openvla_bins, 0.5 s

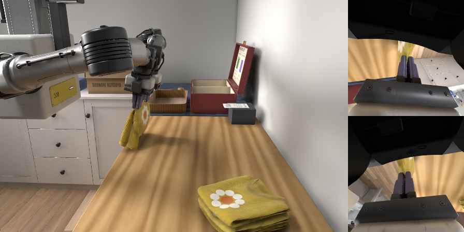R -134 -41 981, -17 93 34, 97 23 -12, 3. L -114 -73 1080, -17 93 34, -97 -23 12, 3. Base. Camera 427, -1 -95 -31

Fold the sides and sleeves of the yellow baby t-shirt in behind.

173 153 127 131 122 147 0 174 153 127 131 122 147 0 128 128 128
